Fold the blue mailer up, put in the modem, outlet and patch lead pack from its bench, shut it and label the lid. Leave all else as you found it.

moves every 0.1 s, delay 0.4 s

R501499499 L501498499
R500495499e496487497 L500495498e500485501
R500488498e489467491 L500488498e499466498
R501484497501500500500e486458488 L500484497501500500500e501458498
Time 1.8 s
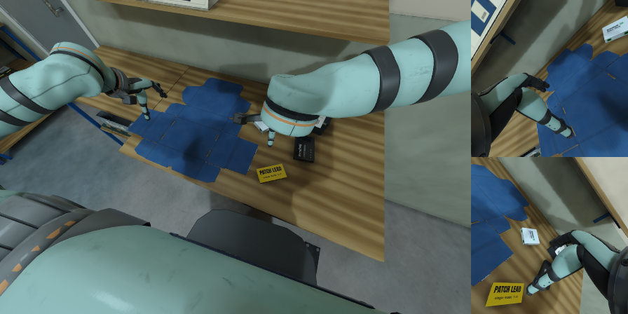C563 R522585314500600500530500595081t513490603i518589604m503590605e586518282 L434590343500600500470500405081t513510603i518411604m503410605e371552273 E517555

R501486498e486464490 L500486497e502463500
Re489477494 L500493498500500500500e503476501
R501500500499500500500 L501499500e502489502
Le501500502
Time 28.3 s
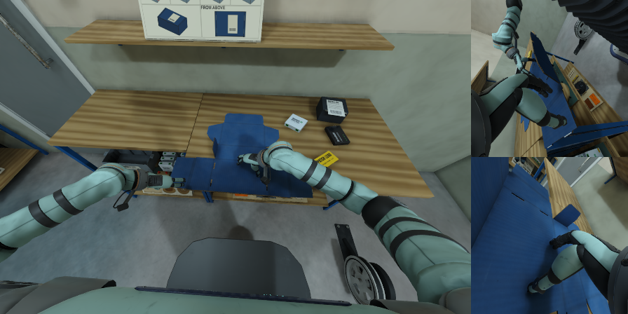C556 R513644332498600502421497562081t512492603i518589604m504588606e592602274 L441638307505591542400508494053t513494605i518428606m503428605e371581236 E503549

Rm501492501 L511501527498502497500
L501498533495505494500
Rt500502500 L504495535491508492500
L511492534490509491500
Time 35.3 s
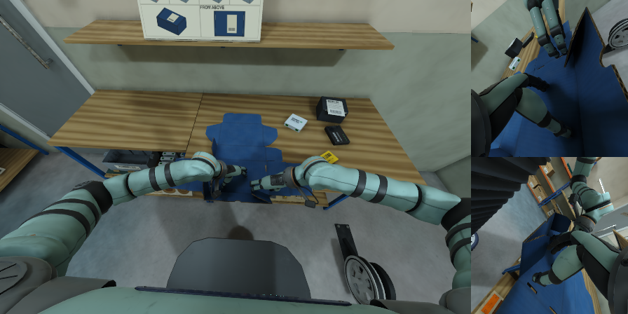C556 R524629307484597518401483502053t513507604i518573605m503572605e618579267 L498644318501600500413501450081t512511603i518411604m504410605e408598285 E503549

R516496514493501503500
R503498503
hold
hold
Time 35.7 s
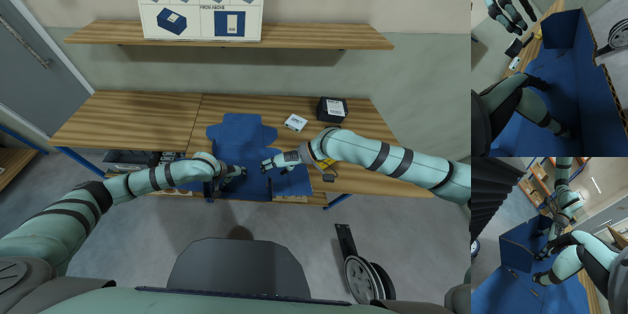C556 R535618317480598503402480505053t513507604i518572605m503572605e620569269 L499644318501600500413501451081t512511603i518411604m504410605e408598285 E503549

hold
hold
hold
hold
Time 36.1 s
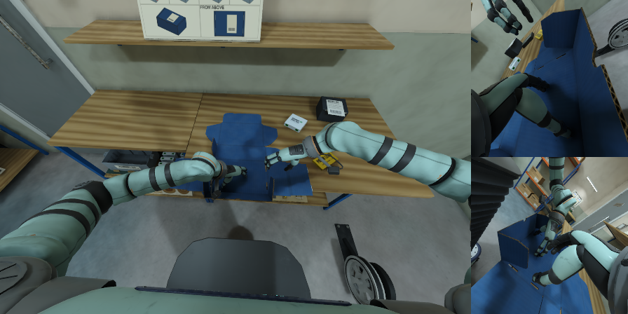C556 R536618318479598502402479506053t513507604i517572605m503572605e620569269 L499644318501600500413501451081t512511603i518411604m504410605e408598285 E503549

R514499518501505506500t500502500i500498500m500499500
R528500537502509512500t500506500i500494500m500495500 L499501499500500501500
R531505543502511515500 L499500498505500500500
R528511543503512515500t500505500i500495500m500495500 L499500497511500500500
R520523539504511515500i500498500m500499500 L499499496513500500500
R513534535504511514500t500508500i500495500m500498500 L498499495514500500500m500498500
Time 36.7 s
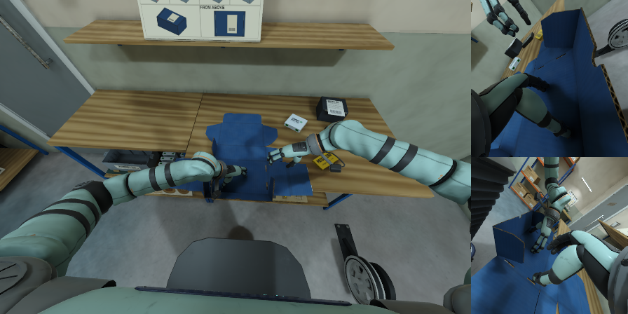C556 R542618326470595504405470512050t513508604i517570605m503571605e620572267 L499644318501600501413501451081t512511603i518411604m504410605e408598285 E503549

R508542532505511514500t500501500i500499500m500499500e460551503 L498499496514500499500m500497499
R502542527505509513500t501507500i500495500m500496500e451549505 L498500497513500499500
R490528515503506507500t500497500i500502500m500499500e461532504 L498501498508500499500t501499500
R479510504 Lt501499501
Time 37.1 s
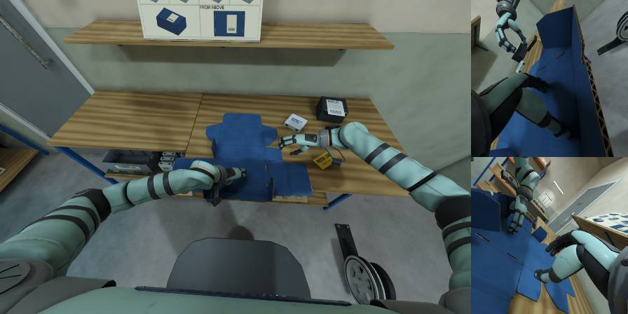C556 R551630346449584516420446525037t513516604i517564605m503567605e612588267 L498643317501598521413511452081t512511603i518411604m503413606e406603279 E503549

R481499500 L499500500496500499500
R487494500 L499500501489500500500t501498500
R489489500 L499500503487500500500
R488485500 L500500503487500500500
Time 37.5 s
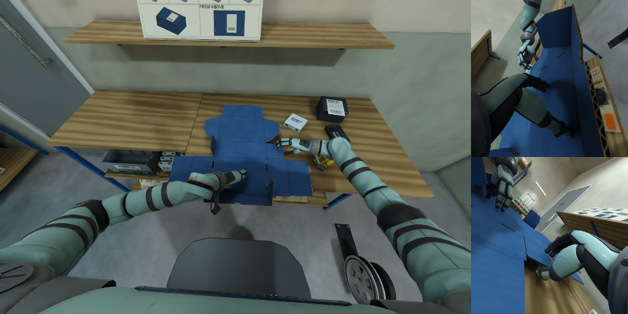C556 R547639352442578523427438528037t513515604i517564605m503565605e597602268 L498643317502595530413516453081t513511603i518411604m503411605e406606274 E503549

R488484499 L500500502486500500500t501498500
R486484499 L500499501487500500500t501497501
R482485499 L500499501492500500500t501497501
R478485500t502502500 Lt500499501
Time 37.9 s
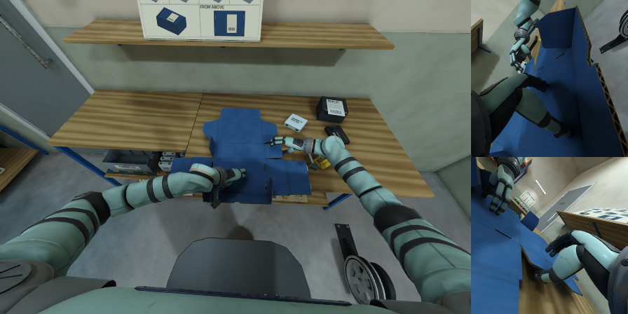C556 R542636352443579523427438529041t512512604i517566605m503565605e597602268 L498644318501599512413507451081t513511602i518411604m503411605e407601280 E503549

R474489501 L499500499t499502500
R472495501
R473502500 Lm501500501
R474508500t501502500
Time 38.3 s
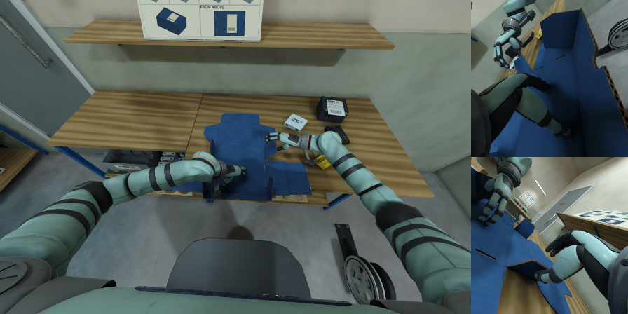C556 R535630353443579523427438529041t512512604i517566605m503565605e597601269 L498644318501600500413501450081t514508603i518411604m503411605e407598285 E503549

R479511500t501502501
R484513500
R489513500
R492511499
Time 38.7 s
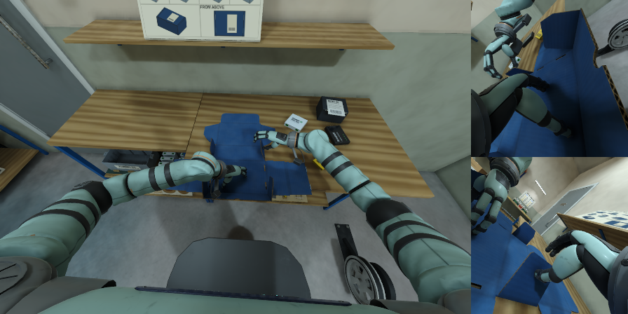C556 R523631353443579523427438529040t513513604i517566605m503565605e592603272 L498644318501600500413501450081t513510603i518411604m503410605e407598285 E503549

R496509499
R498505500499500499500t500501499i500498500m500499500 L501499500500501501500
R503492502496497493500e509484514 L503493504500506501500
R508482503494494487500t499501499m500498500e517470523 L505487509500511501500
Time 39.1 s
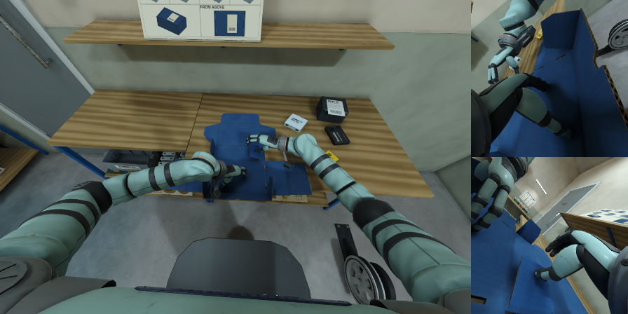C556 R518636354442578523427438528038t513515605i517566605m503565605e586605272 L498643318501600500413501450081t513510603i518411604m504410605e407598284 E503549

R513481503493493485500t499503500m500499500 L507489513500514501500
R516485502493492484500t500507499i500497500m500498500 L508495515500516500500m499500500
R519489501493492483500t500512498i500493499m500497499 L509498516500517500500
R520493502493492483500t501511498i500493499m500496499 L509499516500517500500
